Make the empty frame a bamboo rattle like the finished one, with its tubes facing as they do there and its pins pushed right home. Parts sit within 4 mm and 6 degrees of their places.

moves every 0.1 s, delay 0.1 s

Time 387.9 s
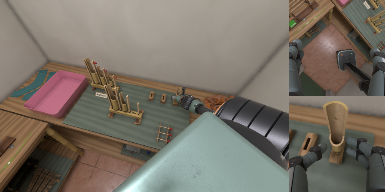C551 R563692402500567574600500500037t500472646i512526646m488527646e590614296 L370540237491590542587486547126t500575645i512426647m488426647e399522144 E462552

R501503504
R501500501500500501500
hold
hold
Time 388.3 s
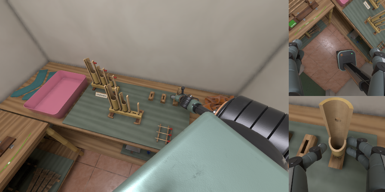C551 R562693404500567574600501500037t500472645i512526646m488527646e588614297 L370540237491590542587486547126t500575645i512426647m488426647e399522144 E462552

hold
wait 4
Rt500505500i500495500m500496500
hold
R501500500m500496500
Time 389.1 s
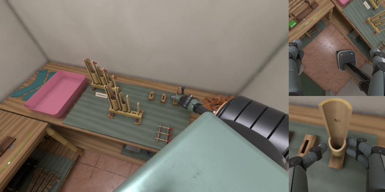C551 R562693404500567574600500500031t500475645i512523646m488524646e589614297 L370540237491590542587486547126t500575645i512426647m488426647e399522144 E462552

Rt500505500i500495500m500496500
R501499499t500504500i500495500m500496500
Rt500504500m500496500
R501499499t500499500i500499500m500496500
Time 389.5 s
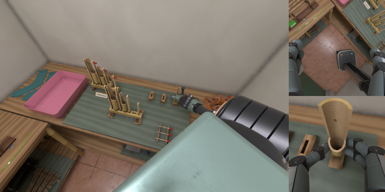C551 R563694404500567574600500500024t500479646i512519647m488520646e589614297 L370540237491590542587486547126t500575645i512426647m488426647e399522144 E462552

Rt500501500m500501500
Rt500504499i500497499m500499500
Rt500507498i500495499m500498499
R501496499m500496499
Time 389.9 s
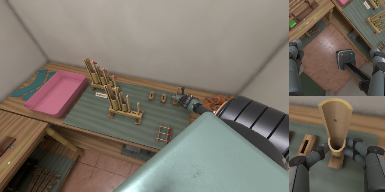C551 R563694404500567574600500500023t500480645i512519647m488520646e589614297 L370540237491590542587486547126t500575645i512426647m488426647e399522144 E462552

R501490500
R499483500500499499500m500496499
R495478499498498499500i500495498
R484477496495496496500
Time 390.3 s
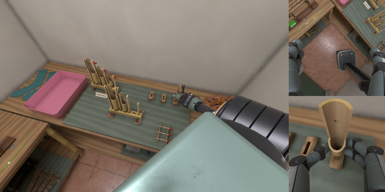C551 R562688404500568574600499501022t500480645i512518647m488520646e593611297 L370540237491590542587486547126t500575645i512426647m488426647e399522144 E462552

R468482494490492493500
R455485492486486491500
R449486491484482492500
R449487491484479495500
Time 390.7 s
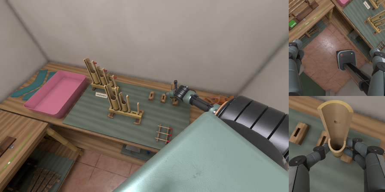C551 R545681401496580560598490519022t500480645i512518646m488520646e589612301 L370540237491590542587486547126t500575645i512426647m488426647e399522144 E462552

R452487492485476498500
R457488493488474501500
R460488493491474504500
R463489493493473506500
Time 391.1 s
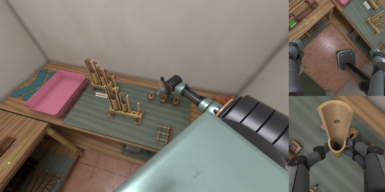C551 R525677397478589540584496554022t500480645i512518646m488520646e581614307 L370540236491590542587486547126t500575645i512426647m488426647e399522144 E462552

R465490494495473507500
R466491494498473509500
R466492494500474511500
R468492494502475512500
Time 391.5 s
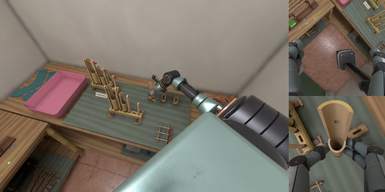C551 R510673394455586523557508582022t500480645i512518646m488520646e575614312 L370540236491590542587486547126t500575645i512426647m488426647e399522144 E462552

R470492494504476513500
R470492494506476514500
R472493495508477514500
R475494495508479514500
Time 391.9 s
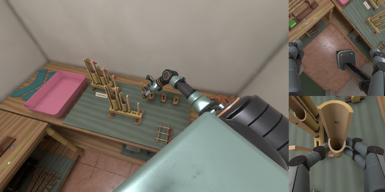C551 R496670392433574510524509597022t500480645i512518646m488520646e569615315 L370540236491590542587486547126t500575645i512426647m488426647e399522144 E462552

R478495495508482513500
R482495496507486510500
R489496497504491507500
R495497498502495504500
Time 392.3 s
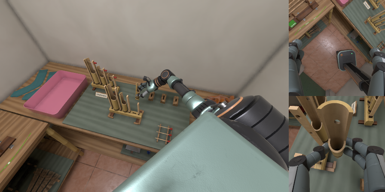C551 R488668390422562501503502600022t500480645i512518646m488520646e563616317 L370540236491590542587486547126t500575645i512426647m488426647e400522144 E462552

R499499499
hold
hold
hold
R499500494501501498500
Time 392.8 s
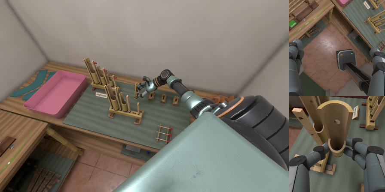C551 R488668390421561500501501600022t500480645i512518646m488520646e562616317 L370540236491590542587486547126t500575645i512426647m488426647e399522144 E462552

R497501488501501496500
R495501479501502494500
R493500473501503493500
R492500469501502494500
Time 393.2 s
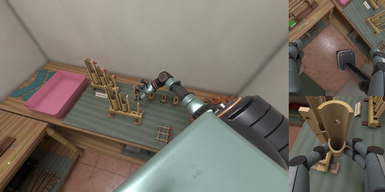C551 R485669382426568503504500600022t500480645i512518646m488520646e566619311 L370540236491590542587486547126t500575645i512426647m488426647e399522144 E462552

R493502470500501497500
R494511476
R497520485
R499525493
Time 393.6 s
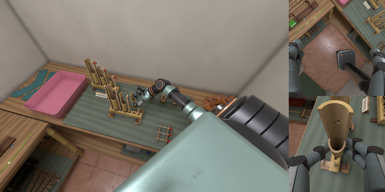C551 R483674373428570504505499600022t500480645i512518646m488520646e567622304 L370540236491590543587486547126t500575645i512426647m488426647e399522144 E462552

R500525497
R501520499
R501514499
R501507500
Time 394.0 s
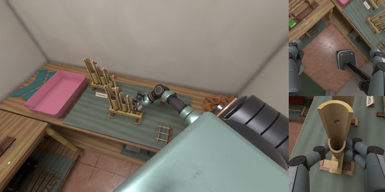C551 R483683372428570504505500600022t500480645i512518646m488520646e563624302 L370540236491590542587486547126t500575645i512426647m488426647e400522144 E462552

hold
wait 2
R501500499
R500501499
R500503499
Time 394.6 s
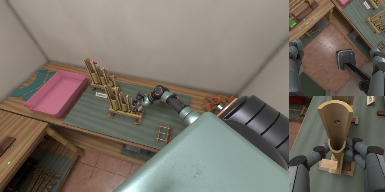C551 R482684372428570504505500600022t500480645i512518646m488520646e563624302 L370540236491590542587486547126t500575645i512426647m488426647e399522144 E462552

R500504500
R501507499
R501509499
R501510499
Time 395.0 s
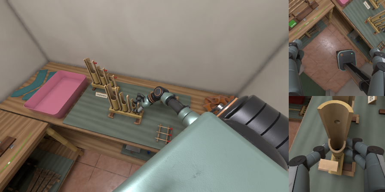C551 R482687372428570504505500600022t500480645i512518646m488520646e561625302 L370540236491590542587486547126t500575645i512426647m488426647e399522144 E462552

R501508500
R501505500
hold
hold
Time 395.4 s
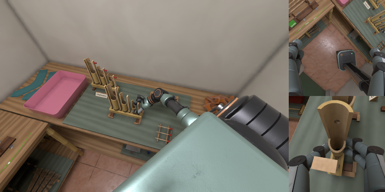C551 R482689372428570504505500600022t500480645i512518646m488520646e560625303 L370540236491590542587486547126t500575645i512426647m488426647e399522144 E462552

hold
Rt500503499i500498499m500498499
Rt500501500i500499500m500499500
Rt500498500i500501500m500502500
Rt500497500i500503500m500503500
Rt500496500i500504500m500504500
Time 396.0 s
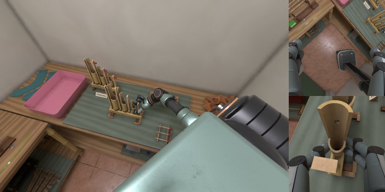C551 R482689372428570504505500600025t500478645i512519647m488521646e560625303 L370540236491590542587486547126t500575645i512426647m488426647e399522144 E462552

Rt500494500i500507500m500506500
Ri500506500
Rm500503500
hold
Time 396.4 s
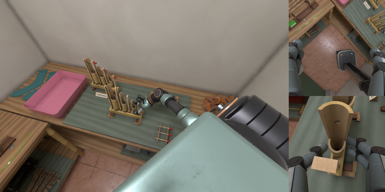C551 R482689372428570504505500600037t500472646i512526647m488527646e560625303 L370540236491590542587486547126t500575645i512426647m488426647e399522144 E462552

Ri500501500
R503497499
R508492499
R513486499
R518479499
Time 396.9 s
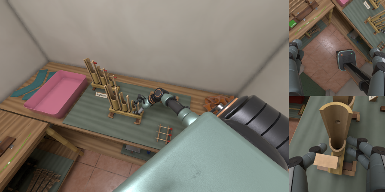C551 R484688372428570504505500600037t500472646i512527647m488527646e564624302 L370540236491590542587486547126t500575645i512426647m488426647e400522144 E462552

R523472498
R527464498
R527464496501497499500
R527469494504493497500
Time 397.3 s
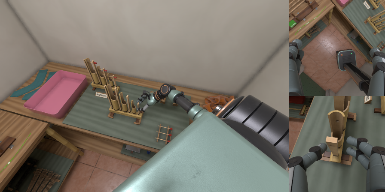C551 R494675371429570504505499600037t500472646i512527647m488527646e579617303 L370540236491590543587486547126t500575645i512426647m488426647e399522144 E462552

R523482490508486494500
R516498486511478491500
R512510482514472489500
R512515480516469488500
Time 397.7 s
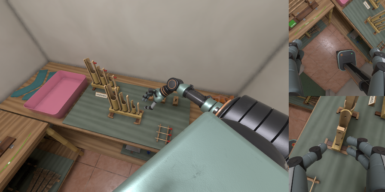C551 R502670367436577497480487597037t500472646i512527647m488527646e585613305 L370540237491590542587486547126t500575645i512426647m488426647e399522144 E462552

R514517477516467488500
R516517475515466489500
R517517473515464490500
R517518472515464492500
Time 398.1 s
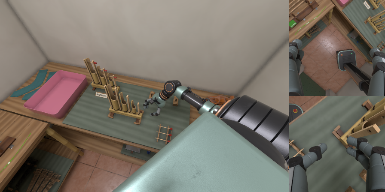C551 R509678357454588489435474571037t500472646i512527647m488527646e585615300 L370540236491590542587486547126t500575645i512426647m488426647e400522144 E462552

R516519472514465492500
R516519471514464492500
R516518471515463493500
R516518471515464493500
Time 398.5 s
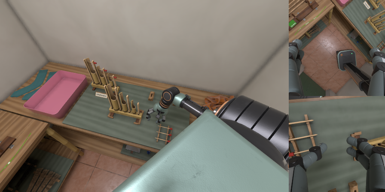C551 R516686345470595489406473523037t500472646i512527647m488527646e585618291 L370540237491590542587486547126t500575645i512426647m488426647e399522144 E462552

R515518471515464492500
R514517472515464492500
R513515474514465491500
R511514477515465490500
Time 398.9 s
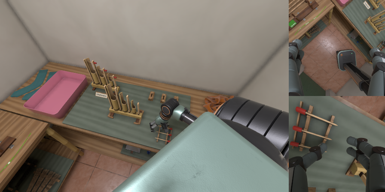C551 R522694334485599498407485467037t500472646i512527647m488527646e584622276 L370540237491590542587486547126t500575645i512426647m488426647e399522144 E462552

R509512480515466489500
R509511482515466487500
R508509485514467486500
R506507487514468485500
